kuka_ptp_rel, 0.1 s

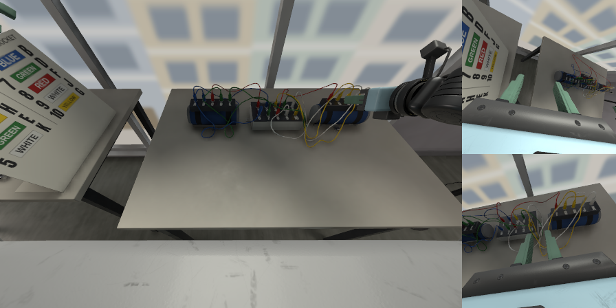R joints 140 76 -112 124 51 -52 -121, 563 -350 1043, 81 6 -58, 8 -100 0, 25. L joints 152 47 -121 34 -47 84 -9, 640 527 1202, 49 -33 -81, -1 -93 37, 60. Torso joints 408. Base. Head 0 54. Camera 185 0 1304, 59 0 -81, 0 -100 0

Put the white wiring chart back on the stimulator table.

R: PTP_REL {A1 0.09, A2 0.20, A3 0.04, A4 0.27, A5 -0.02, A6 -0.12, A7 0.00}
L: PTP_REL {A1 0.41, A2 0.42, A3 -0.09, A4 0.83, A5 -0.17, A6 -0.18, A7 0.31}
SET_base({forward -3.2, left 15.8, turn_left 0.00})
